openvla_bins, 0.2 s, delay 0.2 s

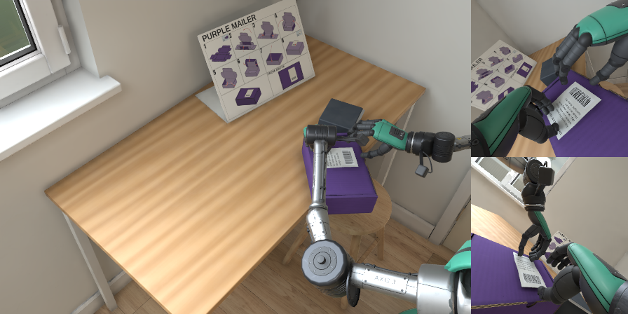R 348 -29 1261, -57 30 76, -68 -69 -24, 50, tips 15 15 125, 21 79 125, 4 79 125, -13 79 122, -28 82 110. L 248 -8 1274, 6 63 77, -16 77 -62, 25, tips 15 -27 124, 21 -66 125, 4 -66 125, -12 -67 121, -27 -69 109. Base. Camera 1014, 0 -68 -73

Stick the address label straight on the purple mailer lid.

147 139 132 124 121 98 52 128 131 128 128 124 128 128 124 128 128 124 128 128 124 127 128 128 128 128 128 128 88 128 128 128 128 128 128 128 128 128 128 128 128 128 128 128 128 128 128
